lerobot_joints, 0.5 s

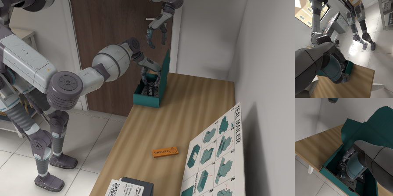R joints 80 14 -83 96 26 -79 71, 688 178 846, 0 0 -100, 98 19 0, 35, tips 21 26 153, 30 80 155, 6 81 154. L joints 119 57 -110 86 134 -81 -116, 677 335 1013, 13 -11 -98, 67 75 1, 56, tips 21 -20 153, 30 -96 155, 6 -97 155. Torso joints 496. Base. Camera 938 -922 1593, -19 77 -60, 97 25 2
{"right_j1.pos": 80.5, "right_j2.pos": 13.9, "right_j3.pos": -82.5, "right_j4.pos": 95.6, "right_j5.pos": 25.8, "right_j6.pos": -79.2, "right_j7.pos": 70.9, "right_grip.pos": 29, "right_thumb_x.pos": 21.2, "right_thumb_y.pos": 25.9, "right_thumb_z.pos": 152.9, "right_index_x.pos": 29.7, "right_index_y.pos": 80.4, "right_index_z.pos": 154.6, "right_middle_x.pos": 5.8, "right_middle_y.pos": 81.3, "right_middle_z.pos": 154.0, "left_j1.pos": 118.9, "left_j2.pos": 57.2, "left_j3.pos": -110.0, "left_j4.pos": 85.6, "left_j5.pos": 133.8, "left_j6.pos": -80.9, "left_j7.pos": -115.7, "left_grip.pos": 47, "left_thumb_x.pos": 21.4, "left_thumb_y.pos": -19.7, "left_thumb_z.pos": 153.2, "left_index_x.pos": 29.7, "left_index_y.pos": -96.3, "left_index_z.pos": 154.5, "left_middle_x.pos": 6.1, "left_middle_y.pos": -96.6, "left_middle_z.pos": 154.6, "t1.pos": 495.8, "forward.pos": 0.0, "left.pos": 0.0, "turn_left.pos": 0.0}

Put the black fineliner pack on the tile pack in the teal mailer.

{"right_j1.pos": 79.7, "right_j2.pos": 13.9, "right_j3.pos": -82.8, "right_j4.pos": 95.0, "right_j5.pos": 24.9, "right_j6.pos": -78.3, "right_j7.pos": 71.0, "right_grip.pos": 31, "right_thumb_x.pos": 21.2, "right_thumb_y.pos": 24.8, "right_thumb_z.pos": 152.9, "right_index_x.pos": 29.7, "right_index_y.pos": 81.4, "right_index_z.pos": 154.6, "right_middle_x.pos": 5.8, "right_middle_y.pos": 82.3, "right_middle_z.pos": 154.0, "left_j1.pos": 118.8, "left_j2.pos": 57.2, "left_j3.pos": -110.0, "left_j4.pos": 85.5, "left_j5.pos": 133.8, "left_j6.pos": -80.9, "left_j7.pos": -115.7, "left_grip.pos": 48, "left_thumb_x.pos": 21.5, "left_thumb_y.pos": -19.2, "left_thumb_z.pos": 153.7, "left_index_x.pos": 29.8, "left_index_y.pos": -96.4, "left_index_z.pos": 155.0, "left_middle_x.pos": 6.1, "left_middle_y.pos": -96.3, "left_middle_z.pos": 155.1, "t1.pos": 496.1, "forward.pos": 0.0, "left.pos": 0.0, "turn_left.pos": 0.0}
